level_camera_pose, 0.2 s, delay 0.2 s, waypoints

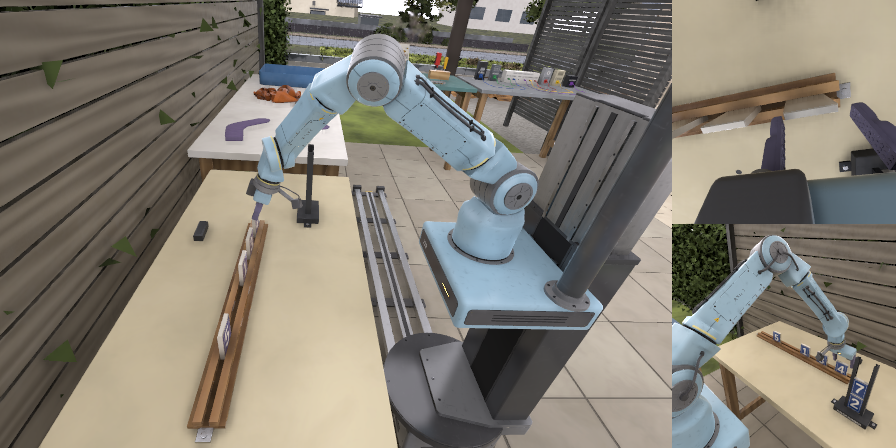R -178 509 812, -32 95 -2, -5 0 100, 66. Camera 596, 4 54 84, 100 -8 0
R455627453468595498495500600066

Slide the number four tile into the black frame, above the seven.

R454629453468595498496501600066
